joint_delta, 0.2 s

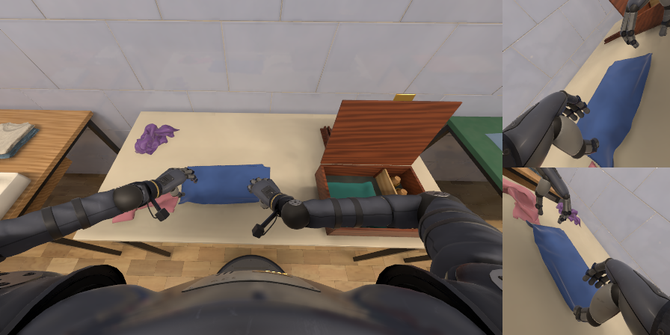R joints 43 39 -96 125 -8 -61 71, 381 -22 98, 21 11 -97, 80 55 24, 49, tips 15 15 124, 21 78 125, 4 79 125, -13 79 122, -28 81 110. L joints 19 72 -61 118 14 -20 44, 424 241 96, 21 -11 -97, -79 57 -24, 49, tips 15 -15 124, 21 -79 126, 4 -79 126, -13 -80 122, -28 -81 110. Torso joints 810. Base. Head 0 57. Camera 120 0 708, 54 0 -84, 0 -100 0

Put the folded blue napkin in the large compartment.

R555494482484587558440503t500498500i500501500m500501500r500501500l500501500 L696489331464719519302501t500501500i500500500m500499500r500499500l500499500 B500500500
